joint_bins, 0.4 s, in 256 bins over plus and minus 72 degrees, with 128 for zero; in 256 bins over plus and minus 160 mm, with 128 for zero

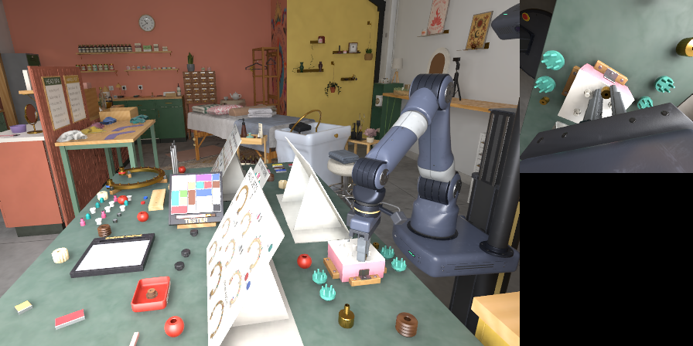R joints -38 33 83 0 65 -104, 429 282 74, 0 0 -100, 61 79 0, 17. Torso joints 411. Base. Camera 736 997 547, -6 -95 -31, -100 7 -3

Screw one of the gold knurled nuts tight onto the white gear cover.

127 128 128 127 128 209 1 128 128 128 128
